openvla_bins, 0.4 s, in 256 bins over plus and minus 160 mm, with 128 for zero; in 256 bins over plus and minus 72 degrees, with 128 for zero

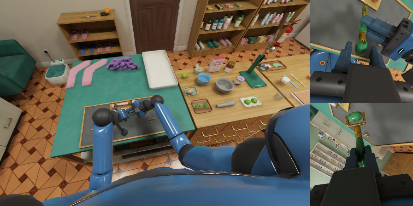R -176 65 802, -84 33 42, 45 87 22, 17. L -176 84 711, 11 13 99, 88 -48 -4, 39. Base. Camera 839, 0 -55 -83

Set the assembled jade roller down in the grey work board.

127 129 128 131 127 125 0 90 123 94 138 124 133 106 128 128 128
